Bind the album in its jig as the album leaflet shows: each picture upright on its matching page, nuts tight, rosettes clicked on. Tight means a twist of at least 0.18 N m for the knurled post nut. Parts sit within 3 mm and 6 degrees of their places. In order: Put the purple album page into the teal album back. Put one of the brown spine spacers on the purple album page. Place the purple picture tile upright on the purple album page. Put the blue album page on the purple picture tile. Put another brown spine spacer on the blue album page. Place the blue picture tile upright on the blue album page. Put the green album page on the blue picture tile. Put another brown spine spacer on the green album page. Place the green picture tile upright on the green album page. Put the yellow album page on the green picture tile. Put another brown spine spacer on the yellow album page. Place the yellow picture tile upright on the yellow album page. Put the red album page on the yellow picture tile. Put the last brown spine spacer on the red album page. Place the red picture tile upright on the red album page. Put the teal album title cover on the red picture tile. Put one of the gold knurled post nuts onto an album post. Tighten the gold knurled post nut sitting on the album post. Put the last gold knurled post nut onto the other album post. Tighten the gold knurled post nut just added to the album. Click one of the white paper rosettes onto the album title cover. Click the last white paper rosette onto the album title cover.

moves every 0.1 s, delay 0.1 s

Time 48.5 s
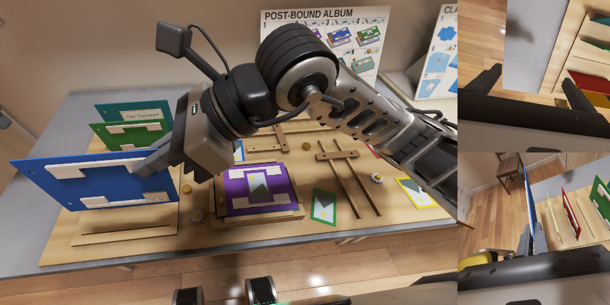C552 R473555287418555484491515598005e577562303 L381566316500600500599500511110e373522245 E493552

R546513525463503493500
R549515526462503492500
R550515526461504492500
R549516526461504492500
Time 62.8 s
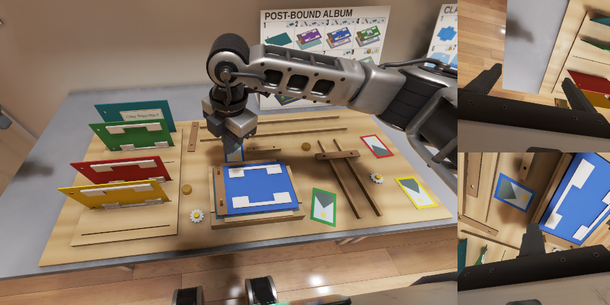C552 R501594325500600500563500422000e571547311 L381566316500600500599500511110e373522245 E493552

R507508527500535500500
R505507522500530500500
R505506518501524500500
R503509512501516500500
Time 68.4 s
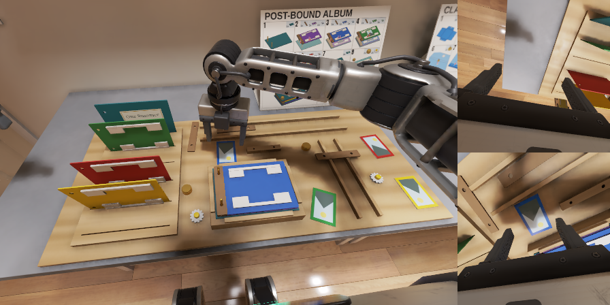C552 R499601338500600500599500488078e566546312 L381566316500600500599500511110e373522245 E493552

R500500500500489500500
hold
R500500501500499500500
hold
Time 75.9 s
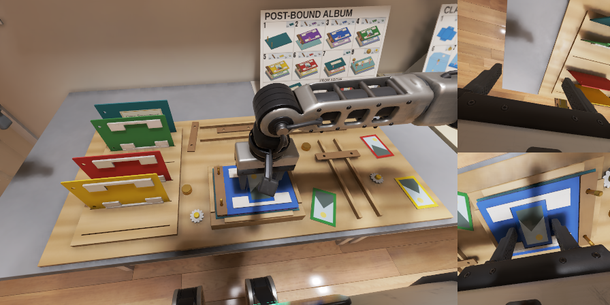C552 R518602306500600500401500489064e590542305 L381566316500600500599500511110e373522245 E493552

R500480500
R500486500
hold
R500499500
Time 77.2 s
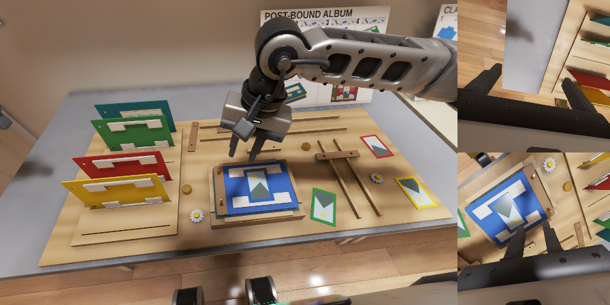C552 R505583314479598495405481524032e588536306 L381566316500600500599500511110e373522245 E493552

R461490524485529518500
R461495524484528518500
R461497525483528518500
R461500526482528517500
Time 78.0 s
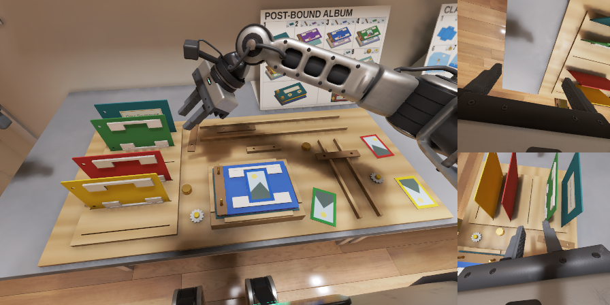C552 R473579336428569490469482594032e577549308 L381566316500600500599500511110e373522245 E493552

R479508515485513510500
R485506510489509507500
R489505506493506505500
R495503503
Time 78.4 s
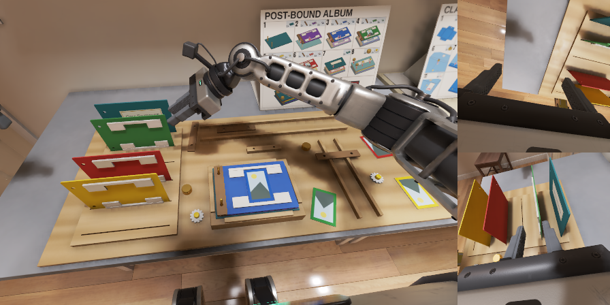C552 R464582341418556490488499599032e570556308 L381566316500600500599500511110e373522245 E493552

hold
R500500500
hold
R498501500
R491506499
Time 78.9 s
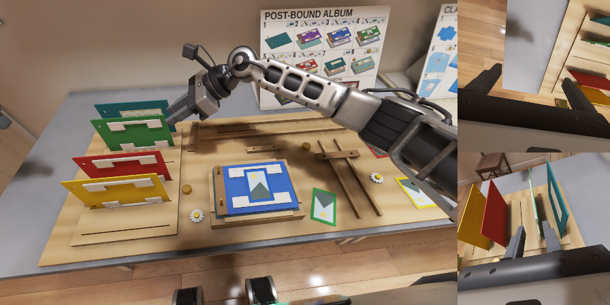C552 R463583342417555491489500599032e569557307 L381566316500600500599500511110e373522245 E493552

R483511498
R479514497
R480513497
R484511498
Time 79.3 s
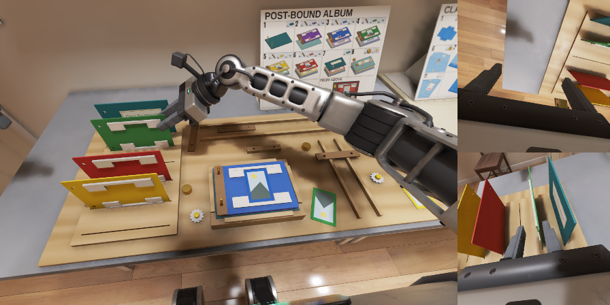C552 R456587341417555491489500599032e564559308 L381566316500600500599500511110e373522245 E493552

R488508499
hold
hold
R500500500
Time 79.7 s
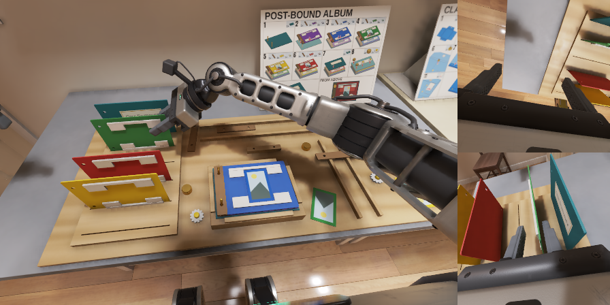C552 R452590341417555491489500599032e559560308 L381566316500600500599500511110e373522245 E493552

R500500500500500501468
hold
R500500500500500500500
hold
hold
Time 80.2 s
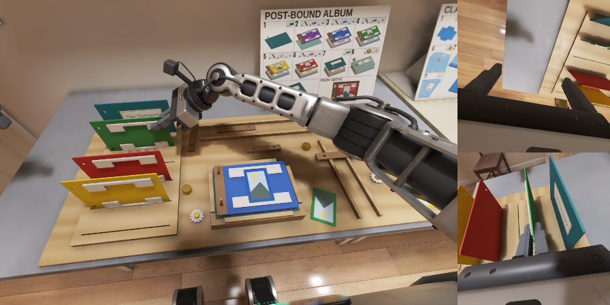C552 R452590341417555491489500599005e559561307 L381566316500600500599500511110e373522245 E493552

hold
R501488499
R503476500
R515469501
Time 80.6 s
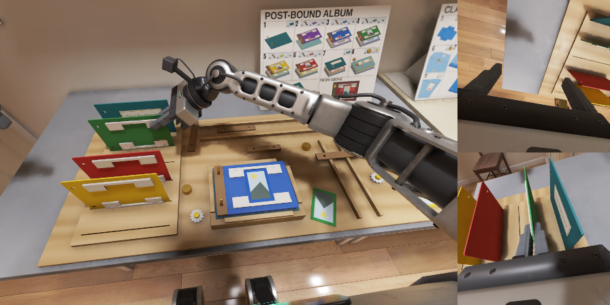C552 R452587341417555491489500599005e559560308 L381566316500600500599500511110e373522245 E493552

R531468504
R544464506
R551463506
R558470507
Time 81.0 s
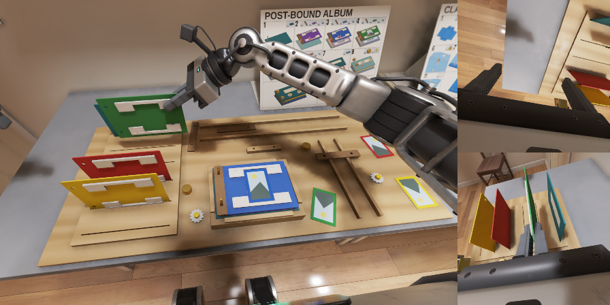C552 R464574342417555491489500599005e570554309 L381566316500600500599500511110e373522245 E493552

R563481507499500500500
R565492506497500500500
R561501502493500499500
R546508492483500497500
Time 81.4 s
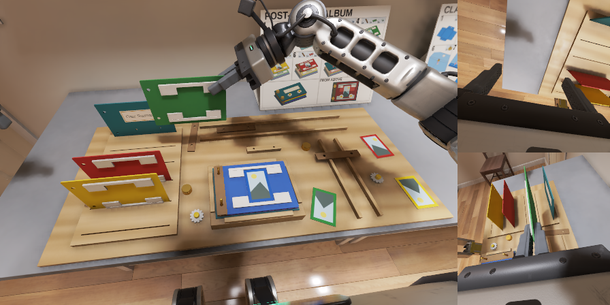C552 R494565345417555490490503599005e589550303 L381566316500600500599500511110e373522245 E493552

R530513482473501495500
R523517475466502493500e509499494
R525518472462503493500
R526517472460503493500
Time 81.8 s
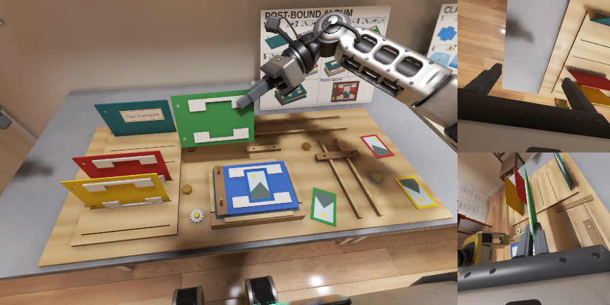C552 R507571336421552469494544590005e596550299 L381566316500600500599500511110e373522245 E493552

R526518471460503492500
R525516472460503492500
R524515473461502493500
R522513477465502494500
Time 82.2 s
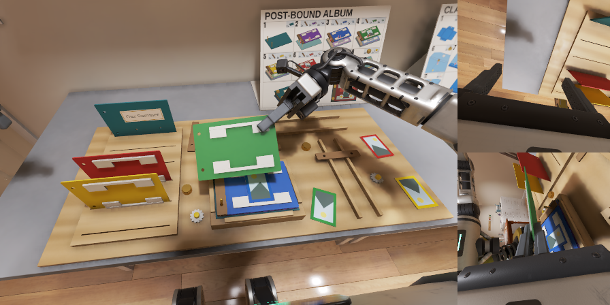C552 R519578324423535446505587548005e600553294 L381566316500600500599500511110e373522245 E493552

R519512480469502494500
R515509484476502495500
R511509488483501497500
R506514494490500499500
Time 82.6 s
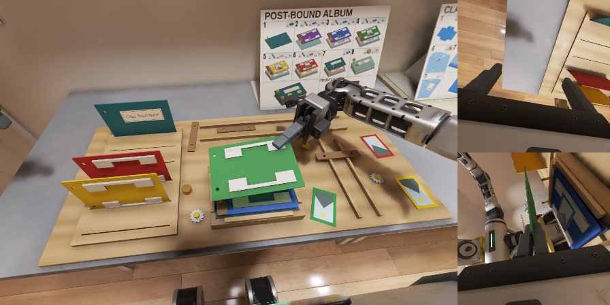C552 R526583316424515437513599508005e603557290 L381566316500600500599500511110e373522245 E493552

R502518498495500499500
R500512499
R500504499
hold
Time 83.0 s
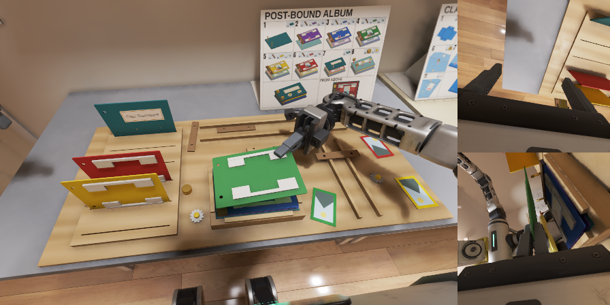C552 R527588315424512437514599501005e602560289 L381566316500600500599500511110e373522245 E493552

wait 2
R500504500501500501500
R500508500501500502500
R500509500
R500508500
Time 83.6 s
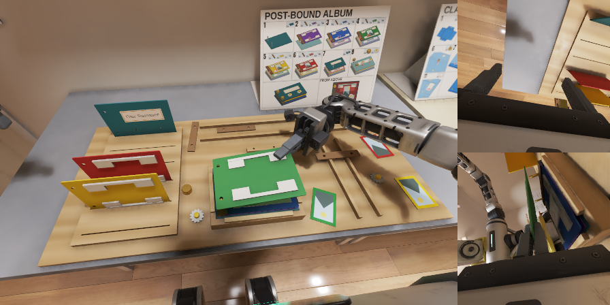C552 R527590315424511437513599502005e601561289 L381566316500600500599500511110e373522245 E493552

R499505500
R499502500
hold
hold
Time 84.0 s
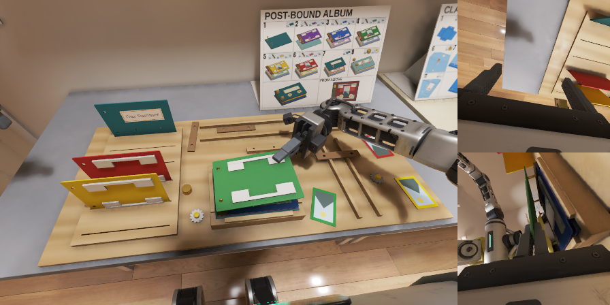C552 R527592315423511437513599502005e601562289 L381566316500600500599500511110e373522245 E493552

R500508500
R500515500500501500510
R500511500500500500509
R500504500
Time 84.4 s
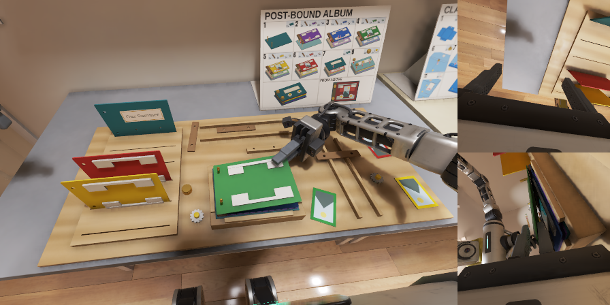C552 R527596315423511437513599502015e600563289 L381566316500600500599500511110e373522245 E493552

hold
R501500500500500499500
R505500501501500496500
R510501502501500492500
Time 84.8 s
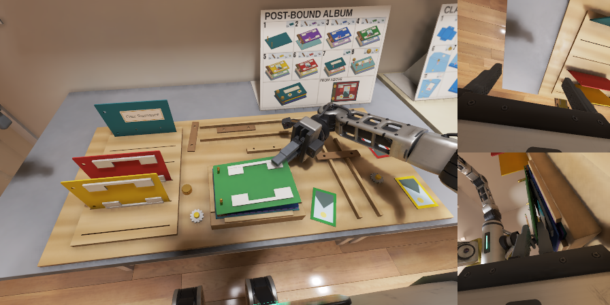C552 R528597315424512437514599502014e599564289 L381566316500600500599500511110e373522245 E493552

R513501503501501489500
R514502503501501489500
R513501502501500491500
R512501502501499493500
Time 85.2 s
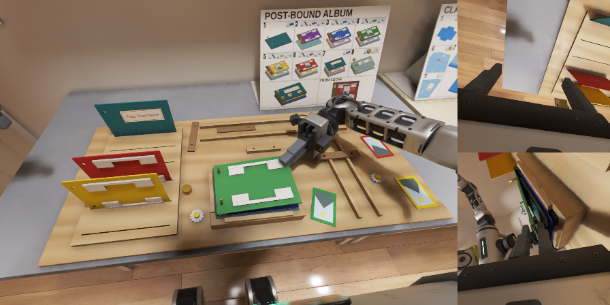C552 R533597316426525438529596504014e603560289 L381566316500600500599500511110e373522245 E493552

R513500502
R513499502
R512492502
R511484502e507489499
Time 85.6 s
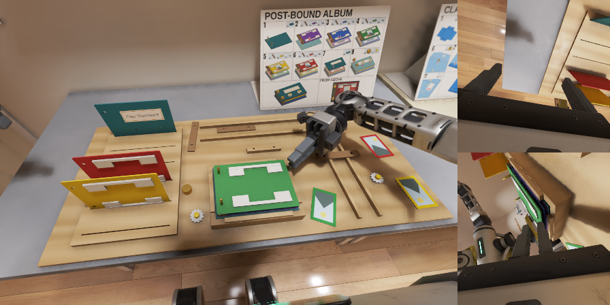C552 R538597317428529437533594505014e604558288 L381566316500600500599500511110e373522245 E493552

R509480502
R507481501
R504488501
hold
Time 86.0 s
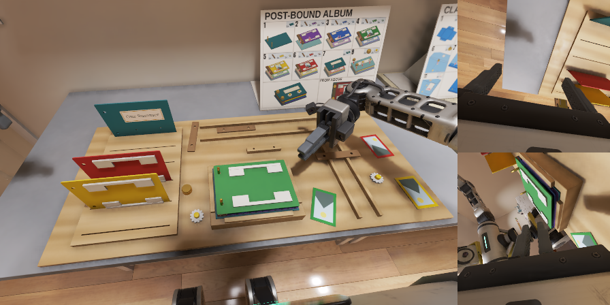C552 R542589317427529437533594505014e607553287 L381566316500600500599500511110e373522245 E493552

R500500500
hold
R501500500501500500530
R504501501504497499500
R508502502508494497500
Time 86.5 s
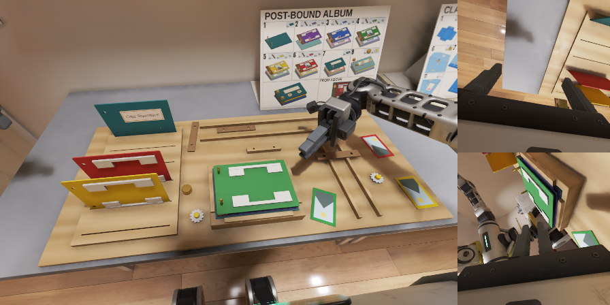C552 R542589317427529437533594505022e608553287 L381566316500600500599500511110e373522245 E493552

R512504504514490496500
R517505506519486495500
R522506508523482493500
R525506510527479491500
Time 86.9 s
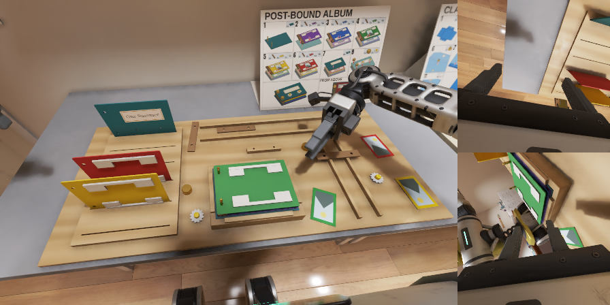C552 R548590319439545435536589528044e607550289 L381566316500600500599500511110e373522245 E493552

R528506511530477491500
R529506513531477491500
R529506515531477491500
R529505516531477491500
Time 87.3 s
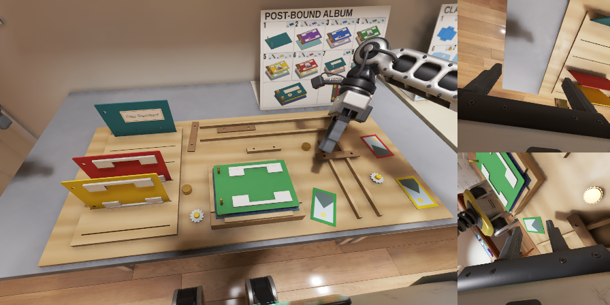C552 R559593324467578447529562573044e610544289 L381566316500600500599500511110e373522245 E493552

R527504515529478491500
R525503515527479492500
R521502513523482493500
R516502510519486494500
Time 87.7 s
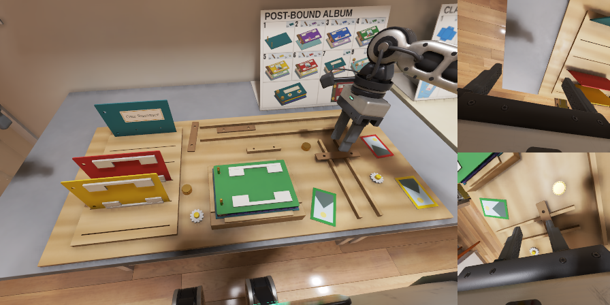C552 R571595331492598480505521598044e616540282 L381566316500600500599500511110e373522245 E493552

R510507507513491496500
R506511504507495498500
R503508502
R501503500
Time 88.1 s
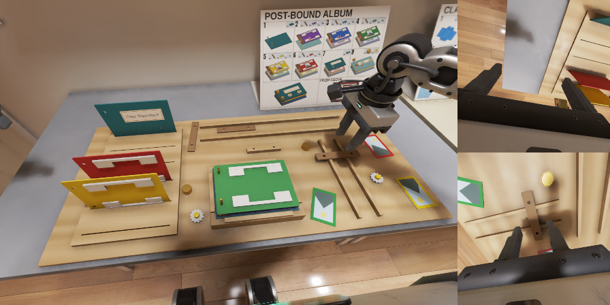C552 R576597334500600500490500599044e620539276 L381566316500600500599500511110e373522245 E493552

hold
hold
hold
R501511499
R503521498
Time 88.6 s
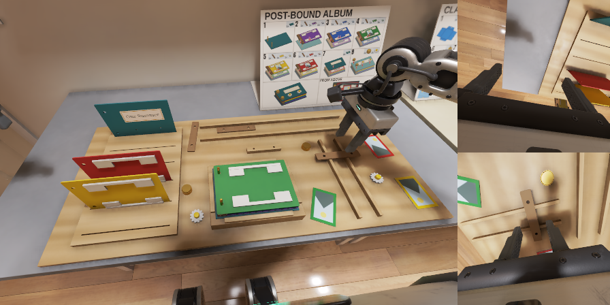C552 R577598334500600500490500599044e620539276 L381566316500600500599500511110e373522245 E493552

R503524498500499500500
R501522499
R500517500
R500511500
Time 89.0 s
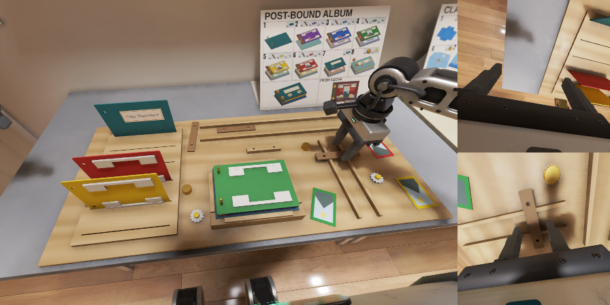C552 R577606333500600500489500599044e619541276 L381566316500600500599500511110e373522245 E493552

R500505500
hold
hold
R500500500501500500460
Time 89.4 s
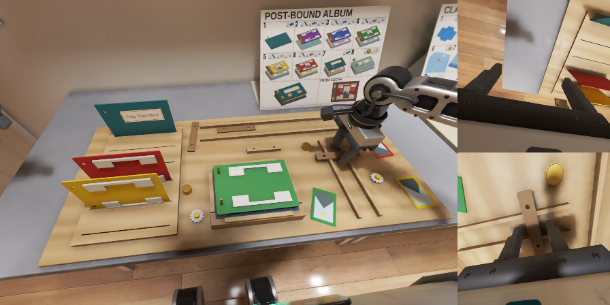C552 R577611333500600500489500599044e619542276 L381566316500600500599500511110e373522245 E493552

R500500500501500500460
R500500500500500500476
hold
hold
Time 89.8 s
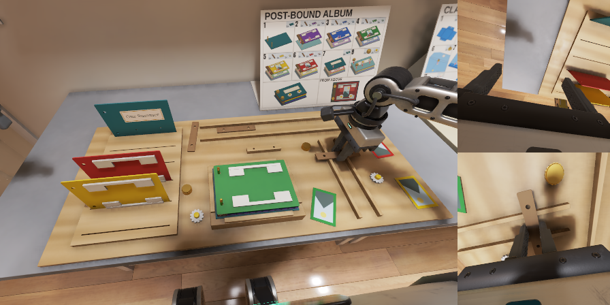C552 R577611333500600501489499599021e619542276 L381566316500600500599500511110e373522245 E493552

hold
R500487500
R499475499500501500500e503490498
R491471496500506500500e502489500
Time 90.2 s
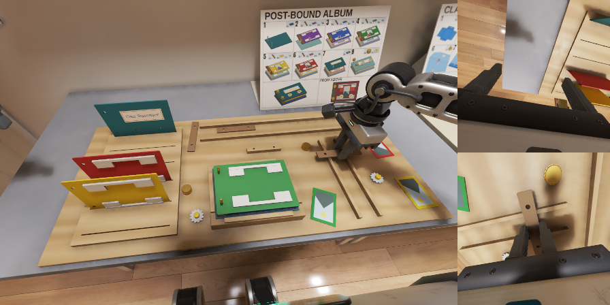C552 R577607333500600501489499599021e619541276 L381566316500600500599500511110e373522245 E493552

R479476492500512500500
R464484486499521500500
R452490482499528500500
R445493479500532500500
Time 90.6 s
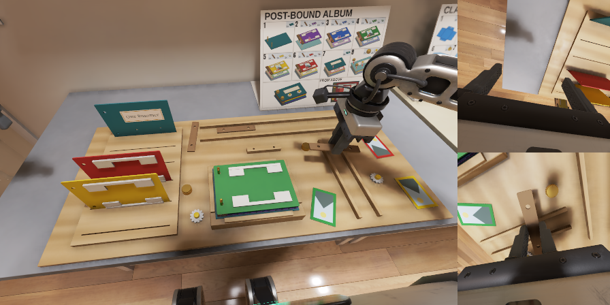C552 R566598329500600500513500599021e619539278 L381566316500600500599500511110e373522245 E493552

R442493478500534500500
R441493478500535501500
R441493478500535501500
R441493477500535501500e460509533
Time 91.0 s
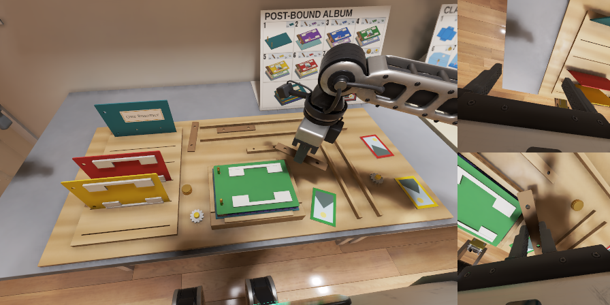C552 R541595319500600501559500581021e609544290 L381566316500600500599500511110e373522245 E493552

R441493477500535500500e454508533
R442494478500535500500e449509530
R445494479500533501500e448507525
R453494482500529501500e455497520
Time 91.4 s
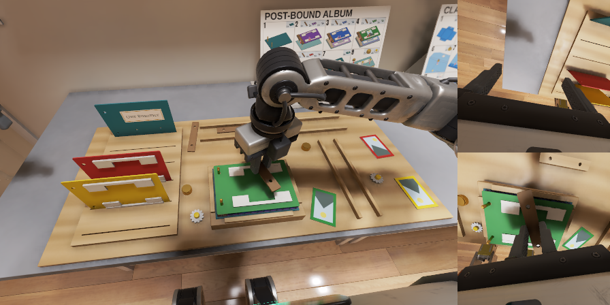C552 R515592309500600501591499541021e589548304 L381566316500600500599500511110e373522245 E493552

R462496486499523501500e463494514
R475504491499515500500e475500507
R486511494500509500500e487506502
R495509498
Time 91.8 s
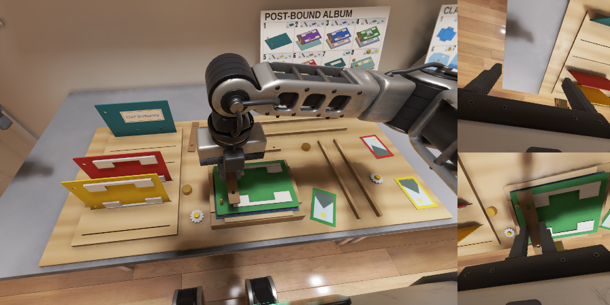C552 R501592304501600500599499513021e573547310 L381566316500600500599500511110e373522245 E493552

R499503499
hold
hold
hold
R493501499499500500500
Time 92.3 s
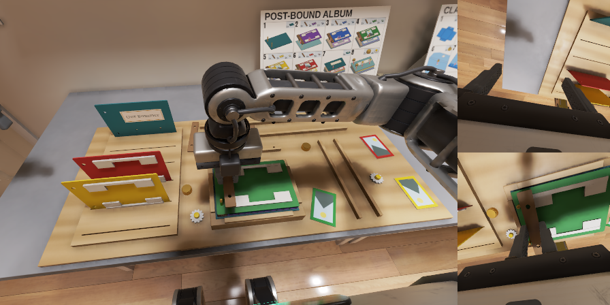C552 R500594304500600501599500511021e571549310 L381566316500600500599500511110e373522245 E493552

R486502499
R488504499
R494505499
R498507499
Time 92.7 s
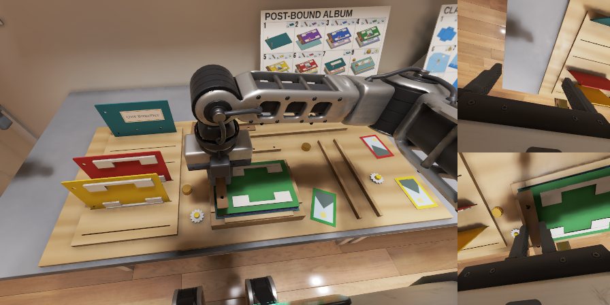C552 R496595303500600500599500511021e567549311 L381566316500600500599500511110e373522245 E493552

R499508500
R500505500
hold
hold
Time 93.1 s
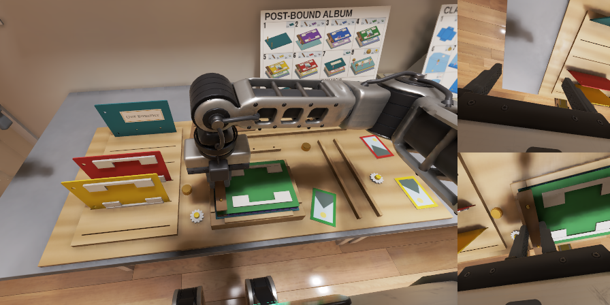C552 R496597303500600500599500511021e567551310 L381566316500600500599500511110e373522245 E493552

hold
R500508500
R500515500500500500510
R500512500500500500506
R500502500
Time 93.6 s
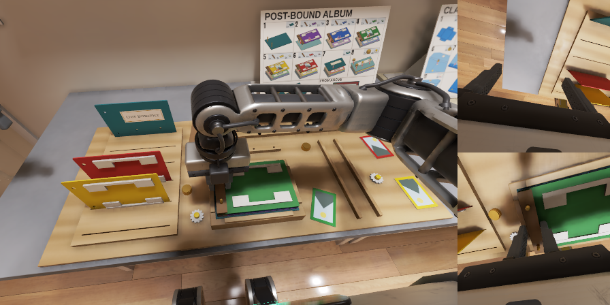C552 R496601303500600500599500511031e567552310 L381566316500600500599500511110e373522245 E493552

R500491500
R500481500
R500479500
R500482500
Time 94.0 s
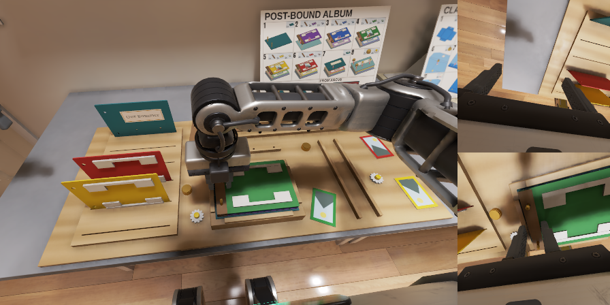C552 R496598303500600500599500511027e567551310 L381566316500600500599500511110e373522245 E493552

R500490500
hold
R500500500
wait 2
R514501499500503500540
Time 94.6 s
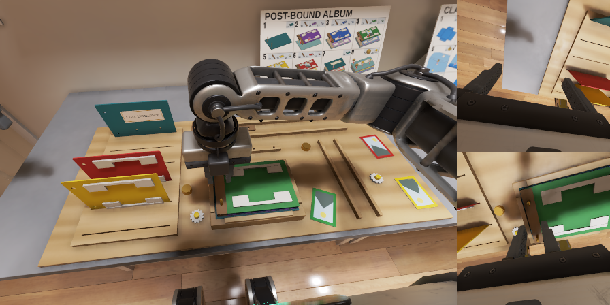C552 R496593303500600500599500511027e567548311 L381566316500600500599500511110e373522245 E493552

R530503497500506500540
R545504496500509500540
R554505495500511500513
R560506495500512500500
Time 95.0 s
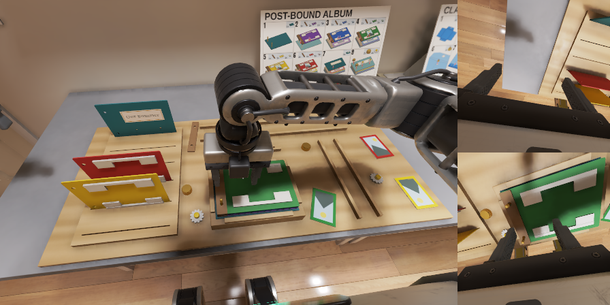C552 R507594302500600500600500503067e578549308 L381566316500600500599500511110e373522245 E493552

R562506495500512500500
R561506494500512500500
R561505494500512499500
R559505494500512499500
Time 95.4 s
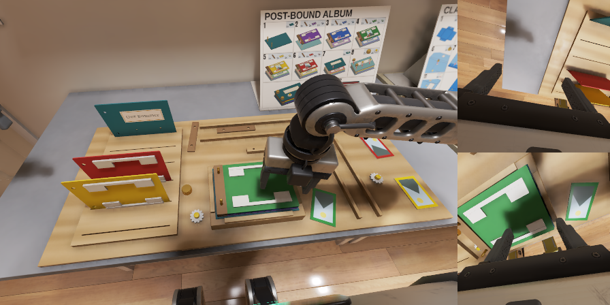C552 R530596300499600500599501487078e606547292 L381566316500600500599500511110e373522245 E493552

R554506495500511499500
R539509497500508499500
R522512498500505500500
R510509499
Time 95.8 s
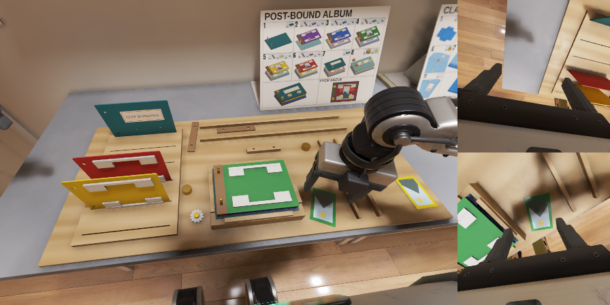C552 R555599298500600501595501469078e622539271 L381566316500600500599500511110e373522245 E493552

hold
hold
hold
hold
R499511500499500499500
